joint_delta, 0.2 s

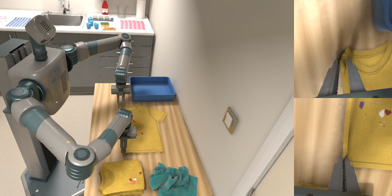R joints 84 35 -95 115 -99 84 -26, 528 -134 805, 0 0 -100, 96 28 0, 4. L joints 94 54 -111 138 -103 76 11, 413 247 805, 0 0 -100, 96 28 0, 19. Torso joints 632. Base. Camera 704 -914 1798, -7 79 -61, 98 16 8

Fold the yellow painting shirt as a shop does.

R501502500505501501503529 L500500501505501501505513
